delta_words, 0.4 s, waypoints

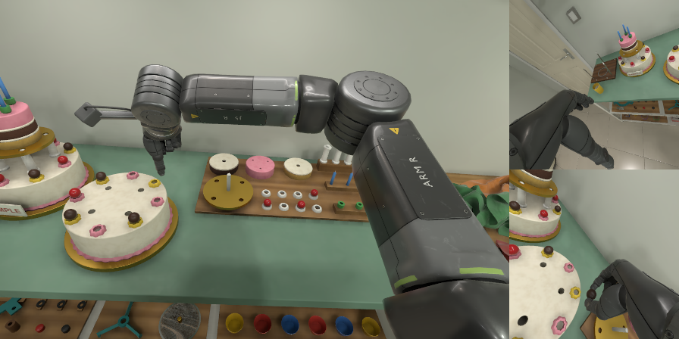R -185 341 452, 0 100 -1, -39 1 92, 7, tips 15 31 124, 15 63 126, 7 44 65, -10 42 58, -22 42 52. L -531 120 24, 0 100 0, 57 0 -82, 96, tips 15 12 123, 21 -106 124, 4 -106 125, -13 -107 122, -28 -104 102. Base. Head -35 30. Camera 475, 5 59 80, 100 -8 0

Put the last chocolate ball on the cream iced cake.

R left 19 down 17 near 5 tipaway 0 close 7t500508498i501493498m500500500r500500500l501500500 L right 1 tipaway 0 B500500500
